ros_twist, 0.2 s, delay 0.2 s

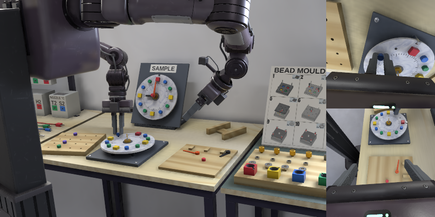R 410 -189 189, -28 64 -72, 92 40 0, 110. L 363 169 60, -19 -12 -97, 55 -83 0, 14. Base. Camera -530 -1083 571, 65 71 -27, 73 -68 -7

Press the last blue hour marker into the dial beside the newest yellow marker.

right_twist: {linear: {x: 0.000, y: -0.002, z: 0.000}, angular: {x: 0.00, y: 0.00, z: 0.00}}
right_gripper: {position: 0.110}
left_twist: {linear: {x: -0.010, y: -0.011, z: -0.003}, angular: {x: 0.30, y: -0.43, z: -0.01}}
left_gripper: {position: 0.000}
cmd_vel: {linear: {x: 0.000, y: 0.000}, angular: {z: 0.00}}
